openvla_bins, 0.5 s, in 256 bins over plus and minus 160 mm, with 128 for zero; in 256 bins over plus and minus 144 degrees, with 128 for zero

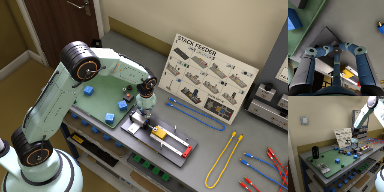R 11 79 1398, 1 61 80, 93 28 -22, 19, tips 0 -17 146, 19 6 146, -12 11 145. Base. Camera 2104, -1 -60 -80

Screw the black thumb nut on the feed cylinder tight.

128 129 128 128 130 131 39 129 127 128 127 129 128 127 127 128 128 128 128
